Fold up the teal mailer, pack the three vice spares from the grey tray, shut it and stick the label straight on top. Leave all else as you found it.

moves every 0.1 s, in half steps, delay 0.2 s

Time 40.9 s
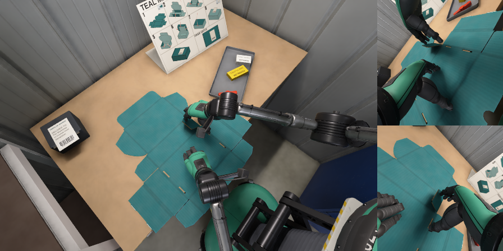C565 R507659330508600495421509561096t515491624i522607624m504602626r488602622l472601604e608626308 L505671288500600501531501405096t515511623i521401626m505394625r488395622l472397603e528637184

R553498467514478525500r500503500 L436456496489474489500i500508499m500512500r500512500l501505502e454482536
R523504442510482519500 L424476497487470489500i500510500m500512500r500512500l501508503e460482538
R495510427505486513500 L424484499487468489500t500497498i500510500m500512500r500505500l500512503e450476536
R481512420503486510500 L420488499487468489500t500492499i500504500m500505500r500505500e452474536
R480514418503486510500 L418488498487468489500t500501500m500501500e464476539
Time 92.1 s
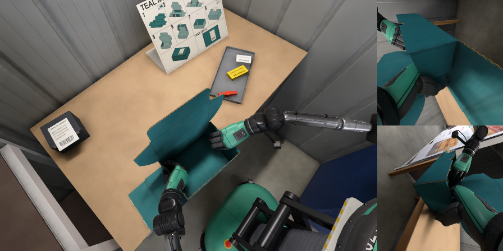C565 R525669315457583537428493431023t515533623i520572625m504571624r488569621l473571610e644624304 L474669284441559555424480439000t515459624i521445625m503449625r488453621l472450609e507625166

R504502504498500502500t501511497i500489498m500496500r500498500l500498500
R502502504498500502500t501512496i500488498
Rt502513496i500487498m500495499
Rt502514495i500486497m500494498r500497499l500499500
Rt502515494i500485496l500499500
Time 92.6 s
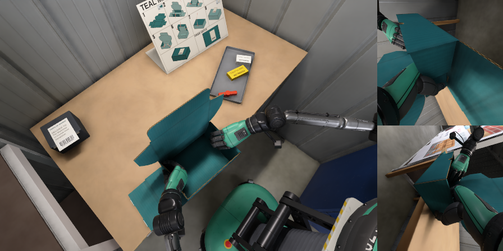C565 R526669316455582535428489432021t515535623i521573626m504570625r488568622l473569610e645623304 L473669284441559555424481438000t516459624i523445625m504449625r488453620l472450609e507625166

Rt502517494i500484496m500493498l500499500
hold
Rt502518493
R502502502500500498500t501509497i500492499m500497499r500499500
R502502500502500496500t500500499i499500500m501500500r500500501
R500502498505500494500t500499500i500501500m500501500r500501500l500501500
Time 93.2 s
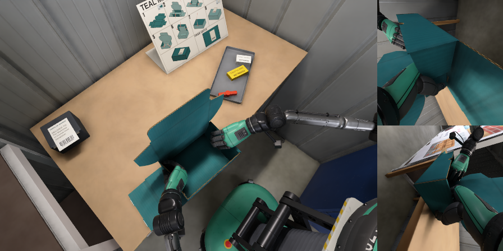C565 R526669316455582535428490432020t515535623i521572625m504569625r488567621l473568610e645623304 L473669284441559555424481438000t516459624i523445625m504449625r488453620l472450609e507625166

R500504498505500494500t500498500i500501500m500501500r500502500l500502500
Rt501506499i500492499m500498500r500498500l500500499
R500502500t502518494i500485497m500494499r500497499
R502502502498500500500t503527488i500480494m501491497r500495499l500499500
R502502504498500502500i500481495 Lt502469485i497515493m501507496
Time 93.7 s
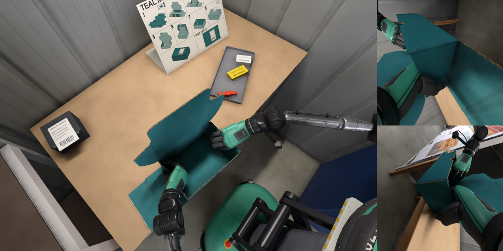C565 R526669315457583537428493431021t515535623i520573626m504570625r488567622l473568609e644624304 L473669284441559555424481438000t516459624i523445625m504449625r488453620l472450609e507625166

R504502504498500504500m500492497
R504502504498500504500r500496499
Ri500481495
Rt503524489r501495499
hold
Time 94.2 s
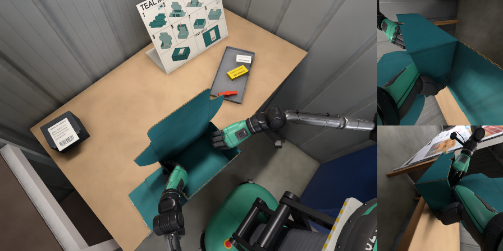C565 R526669316455582535428490431019t515537622i521572625m504570625r488567622l472568609e645623304 L473669284441559555424480439000t515459624i522445625m504449625r488453620l472450609e507625166

hold
R502500502t501513495i500490498m500495499r500497499
R500500500502500496500t499500500i499500500m500499500r499500500
R498502500505500494500t500499500i500501500m500501500r500501500l500501500
R498502500505500494500t500499501i500496499m501499500r500499500
Rt502513496i500489498m501495499r500497499
R500502502498500500500t503525490i500483496m501492498r500496499
R502502502496500504500t504528487i500481495m500491497r500496499
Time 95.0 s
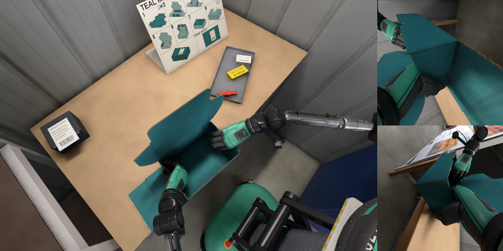C565 R526669316458583537428494431023t515535623i521574625m504571625r487567622l472569609e644623304 L473669284441559555424480439000t516459624i522445625m504449625r488453620l472450609e507625166

R504502504t503527487
R504502504498500502500r501496499
R502502504498502504500t503526488r501495499 Lt503470485i498516493r501506496
hold
R502500502
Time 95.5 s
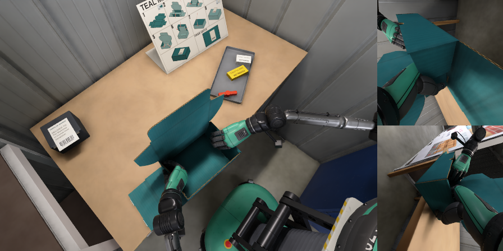C565 R526669316456582535428491431019t515538622i521573625m504570625r487567622l472569609e645623305 L473669284441559555424480439000t515459624i521445625m504449625r488453620l472450609e507625166

hold
Li500517492r501505497
hold
Rt502520492i500486497m500493498r500496499
R500500502500500498500t501507497i500495499m500498499r500499500
